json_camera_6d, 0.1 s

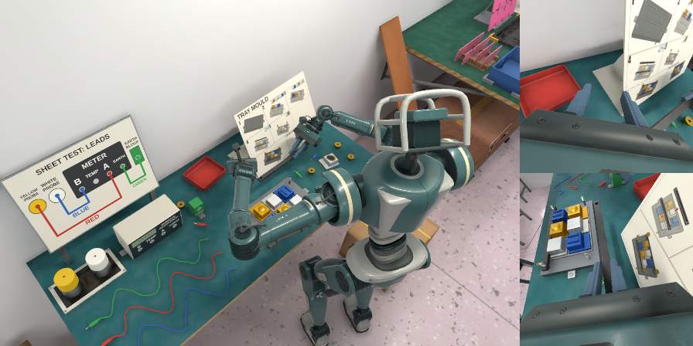R 140 -79 1703, -59 80 15, -68 -58 44, 16. L -76 -52 1626, -10 -27 96, 99 -6 8, 53. Base. Camera 1362, 4 -64 -77
{"right": {"position": [0.140, -0.079, 1.703], "rotation": [-0.439, -0.157, -0.885, -0.681, -0.584, 0.441], "gripper": 0.016}, "left": {"position": [-0.076, -0.052, 1.626], "rotation": [-0.034, -0.961, -0.276, 0.995, -0.059, 0.084], "gripper": 0.053}, "base": [0.000, 0.000, 0.000]}

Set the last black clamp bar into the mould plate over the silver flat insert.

{"right": {"position": [0.121, -0.052, 1.664], "rotation": [-0.429, -0.166, -0.888, -0.686, -0.580, 0.440], "gripper": 0.000}, "left": {"position": [-0.076, -0.052, 1.626], "rotation": [-0.034, -0.961, -0.276, 0.995, -0.059, 0.084], "gripper": 0.053}, "base": [0.000, 0.000, 0.000]}
